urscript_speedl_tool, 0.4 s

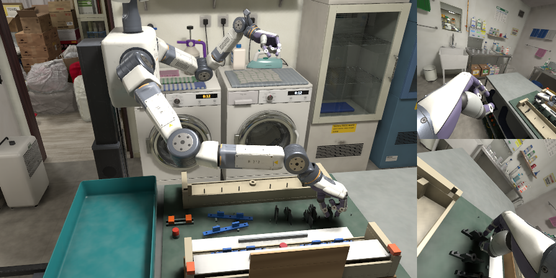R 367 672 766, 11 98 -16, 99 -13 -6, 6, tips 15 32 125, 16 62 126, 6 44 74, -10 40 66, -22 40 59. L 271 342 1400, 8 62 -78, -99 15 2, 8, tips 15 -30 125, 15 -63 126, 6 -43 74, -10 -41 66, -21 -39 60. Camera 717, -1 47 88, 100 1 0

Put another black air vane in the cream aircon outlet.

speedl(in_tool([0.000, 0.000, 0.000, 0.00, 0.00, 0.00]), a=5) # right
rq_move(255) # right
set_thumb([0.000, 0.016, 0.000]) # right
set_index([0.001, -0.019, 0.001]) # right
set_middle([0.000, 0.000, 0.000]) # right
set_ring([0.000, 0.000, 0.000]) # right
set_little([0.000, 0.000, 0.000]) # right
speedl(in_tool([0.000, 0.000, 0.000, 0.00, 0.00, 0.00]), a=5) # left
rq_move(234) # left
set_thumb([0.000, 0.000, 0.000]) # left
set_index([0.000, 0.000, 0.000]) # left
set_middle([0.000, 0.000, 0.000]) # left
set_ring([0.000, 0.000, 0.000]) # left
set_little([0.000, 0.000, 0.000]) # left
